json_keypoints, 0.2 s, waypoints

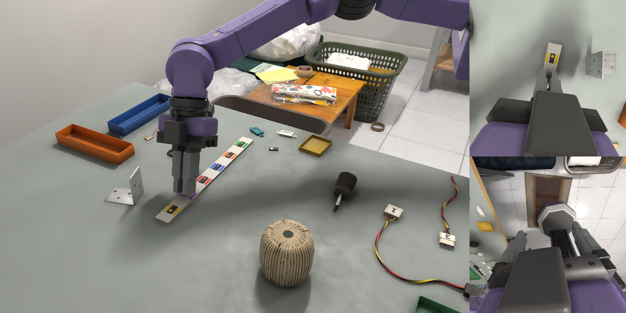R 420 61 223, 0 0 -100, 0 -100 0, 94. L 549 633 30, -10 44 -89, 99 -7 -15, 9. Camera 250 1107 468, 33 -76 -56, -92 -39 -1
{"right": {"points": [419.6, 60.7, 343.3, 419.6, 117.7, 223.3, 419.6, 3.7, 223.3]}, "left": {"points": [561.1, 580.2, 136.8, 562.8, 631.6, 27.5, 534.5, 633.7, 31.8]}}

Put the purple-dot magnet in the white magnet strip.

{"right": {"points": [419.7, 60.7, 343.2, 419.7, 117.7, 223.2, 419.7, 3.7, 223.2]}, "left": {"points": [561.0, 580.3, 134.6, 558.6, 632.1, 25.9, 538.8, 633.5, 28.9]}}
